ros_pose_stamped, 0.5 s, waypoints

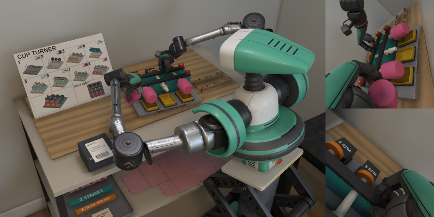R 631 -93 105, 1 -2 -100, 97 -24 2, 12, tips 19 37 122, 25 66 127, 7 64 128, -10 43 56, -22 42 51. L 521 198 166, 25 -12 -96, -25 95 -19, 49, tips 15 -14 124, 25 -78 125, 5 -79 125, -10 -42 56, -22 -42 51. Base. Camera -503 976 1064, 58 -54 -61, -68 -73 -1
right_pose: {position: {x: 0.6307, y: -0.0926, z: 0.1050}, orientation: {x: 0.786, y: 0.618, z: -0.001, w: 0.012}}
right_gripper: {position: 0.0123}
right_thumb: {thumb_x: 0.0188, thumb_y: 0.0374, thumb_z: 0.1221}
right_index: {index_x: 0.0255, index_y: 0.0656, index_z: 0.1270}
right_middle: {middle_x: 0.0069, middle_y: 0.0637, middle_z: 0.1275}
right_ring: {ring_x: -0.0104, ring_y: 0.0429, ring_z: 0.0558}
right_little: {little_x: -0.0218, little_y: 0.0417, little_z: 0.0513}
left_pose: {position: {x: 0.5210, y: 0.1979, z: 0.1658}, orientation: {x: -0.139, y: 0.980, z: -0.079, w: 0.117}}
left_gripper: {position: 0.0492}
left_thumb: {thumb_x: 0.0150, thumb_y: -0.0142, thumb_z: 0.1243}
left_index: {index_x: 0.0248, index_y: -0.0782, index_z: 0.1255}
left_middle: {middle_x: 0.0052, middle_y: -0.0786, middle_z: 0.1247}
left_ring: {ring_x: -0.0103, ring_y: -0.0419, ring_z: 0.0560}
left_little: {little_x: -0.0219, little_y: -0.0417, little_z: 0.0507}
base: {forward: 0.0000, left: 0.0000, turn_left: 0.000}

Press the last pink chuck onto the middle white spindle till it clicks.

right_pose: {position: {x: 0.6312, y: -0.0929, z: 0.1052}, orientation: {x: 0.785, y: 0.619, z: -0.001, w: 0.012}}
right_gripper: {position: 0.0005}
right_thumb: {thumb_x: 0.0239, thumb_y: 0.0832, thumb_z: 0.0882}
right_index: {index_x: 0.0185, index_y: 0.0322, index_z: 0.1112}
right_middle: {middle_x: 0.0044, middle_y: 0.0364, middle_z: 0.1132}
right_ring: {ring_x: -0.0106, ring_y: 0.0433, ring_z: 0.0555}
right_little: {little_x: -0.0210, little_y: 0.0408, little_z: 0.0521}
left_pose: {position: {x: 0.4879, y: 0.0659, z: 0.1846}, orientation: {x: 0.013, y: 0.908, z: -0.188, w: 0.375}}
left_gripper: {position: 0.0348}
left_thumb: {thumb_x: 0.0211, thumb_y: -0.0692, thumb_z: 0.1010}
left_index: {index_x: 0.0212, index_y: -0.0477, index_z: 0.1171}
left_middle: {middle_x: 0.0050, middle_y: -0.0502, middle_z: 0.1145}
left_ring: {ring_x: -0.0106, ring_y: -0.0422, ring_z: 0.0558}
left_little: {little_x: -0.0214, little_y: -0.0417, little_z: 0.0506}
base: {forward: 0.0004, left: 0.0000, turn_left: 0.000}
